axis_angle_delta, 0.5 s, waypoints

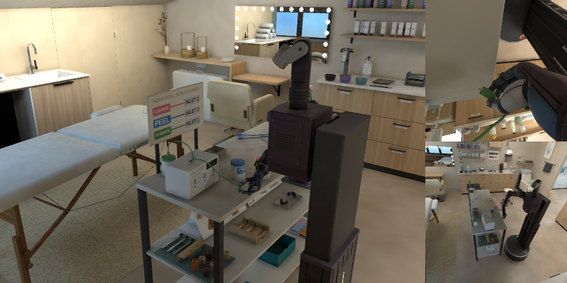R 358 -151 920, 53 84 -12, -51 20 -84, 8, tips 12 30 105, 20 51 106, 5 49 105, -9 36 47, -18 35 43. Base. Camera -468 1121 1713, 57 -74 -35, -79 -61 0

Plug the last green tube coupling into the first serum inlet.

position: 4.3 4.7 0.4; rotation: -0.55 -0.38 0.74 35.8; gripper: 0.0; thumb: 0.3 2.1 -0.8; index: -0.2 -1.0 -0.3; middle: -0.1 -0.9 -0.4; ring: 0.0 0.0 0.0; little: 0.0 0.0 0.0
base: 0.0 0.0 0.0
